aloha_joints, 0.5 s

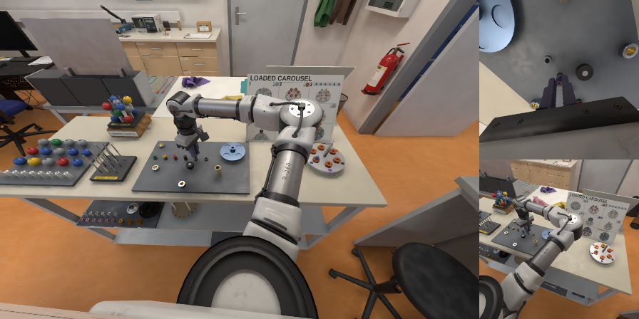R joints 24 103 -95 101 -78 83 4, 696 231 54, 0 0 -100, -95 31 0, 13. Torso joints 615. Base. Camera 248 7 543, 66 5 -75, 8 -100 0
[0.413, 1.798, -1.651, 1.763, -1.363, 1.449, 0.071, 0.11, 0.615, 0.000, 0.000, 0.000]

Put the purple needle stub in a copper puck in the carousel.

[0.676, 1.836, -1.577, 1.884, -1.321, 1.482, -0.063, 0.00, 0.615, 0.000, 0.000, 0.000]
